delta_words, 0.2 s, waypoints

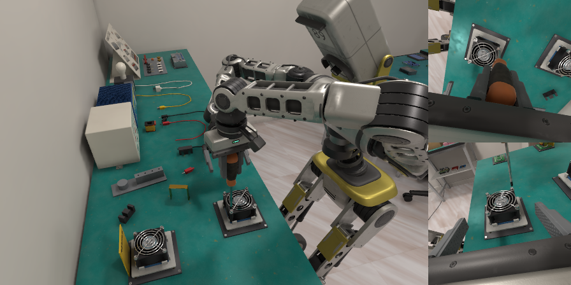R 29 569 654, 23 38 -90, -97 0 -25, 110. L 26 466 512, 0 100 0, -92 0 -39, 29. Base. Camera 694, -2 59 81, 100 3 0

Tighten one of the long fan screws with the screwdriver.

R right 0 L down 4 tipaway 0 close 29 B500500500
